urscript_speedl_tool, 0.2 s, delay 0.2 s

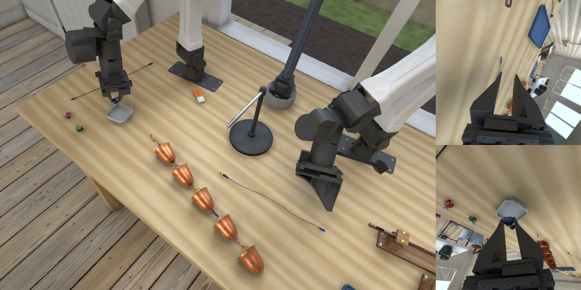R -276 615 592, -4 95 -29, 92 15 35, 21. L 299 604 259, -16 70 -69, -30 -70 -64, 26. Camera 672, 4 82 57, 100 -5 0

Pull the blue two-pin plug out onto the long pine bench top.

speedl(in_tool([0.000, 0.000, 0.000, 0.00, 0.00, 0.00]), a=5) # right
rq_move(199) # right
speedl(in_tool([-0.001, 0.013, 0.052, 0.63, -0.01, 0.16]), a=5) # left
rq_move(176) # left
